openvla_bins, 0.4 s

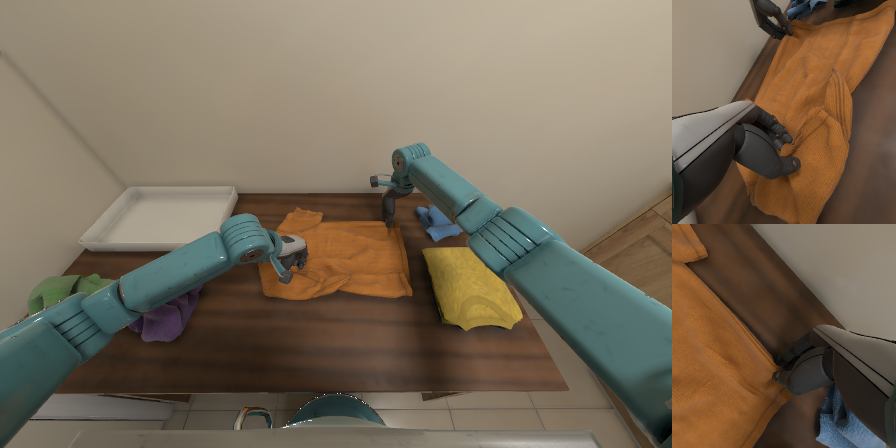R 162 0 687, 1 95 32, 0 -32 95, 0, tips 17 44 122, 22 57 125, 4 53 124. L -108 119 584, -6 75 66, -46 56 -69, 23, tips 15 -28 124, 22 -66 125, 4 -65 125. Base. Head 0 49. Camera 1353, 0 -66 -75

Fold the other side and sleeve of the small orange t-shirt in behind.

128 128 128 128 128 128 0 128 128 128 128 128 128 128 128 128 128 128 128 128 128 128 30 128 124 127 128 131 127 128 130 128 128 128 128 128 128
